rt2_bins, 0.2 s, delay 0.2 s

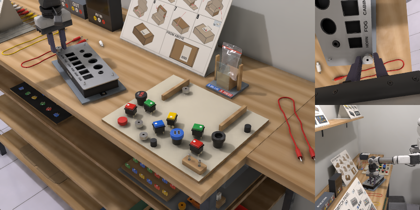R 657 268 69, -1 1 -100, -99 17 1, 28. Base. Camera -36 -823 736, 59 54 -60, 66 -75 -4

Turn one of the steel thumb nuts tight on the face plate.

0 128 128 128 130 127 206 189 128 128 128
